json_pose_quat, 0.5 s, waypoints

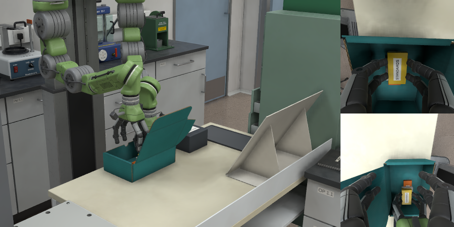R 547 -183 952, 0 0 -100, -100 -10 0, 93, tips 18 -54 147, 18 55 147, -18 55 146, -18 -49 147. L 495 -60 864, 1 0 -100, 100 10 1, 36, tips 18 26 146, 18 -26 146, -18 -26 146, -18 27 146. Base. Camera 1780 -1162 1607, -69 65 -33, 69 73 0
{"right": {"position": [0.547, -0.183, 0.952], "rotation": [0.000, -0.741, 0.672, 0.001], "gripper": 0.093, "thumb": [0.018, -0.054, 0.147], "index": [0.018, 0.055, 0.147], "middle": [-0.018, 0.055, 0.146], "ring": [-0.018, -0.049, 0.147]}, "left": {"position": [0.495, -0.060, 0.864], "rotation": [0.004, 0.671, 0.741, 0.001], "gripper": 0.036, "thumb": [0.018, 0.026, 0.146], "index": [0.018, -0.026, 0.146], "middle": [-0.018, -0.026, 0.146], "ring": [-0.018, 0.027, 0.146]}, "base": [0.000, 0.000, 0.000]}

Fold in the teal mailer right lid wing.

{"right": {"position": [0.501, -0.206, 0.952], "rotation": [0.001, -0.741, 0.671, 0.001], "gripper": 0.094, "index": [0.018, 0.055, 0.146], "ring": [-0.018, -0.064, 0.145]}, "left": {"position": [0.494, -0.057, 0.857], "rotation": [-0.001, 0.672, 0.741, 0.000], "gripper": 0.022, "thumb": [0.018, 0.006, 0.139], "index": [0.018, 0.003, 0.135], "middle": [-0.018, 0.002, 0.135], "ring": [-0.018, -0.002, 0.135]}}
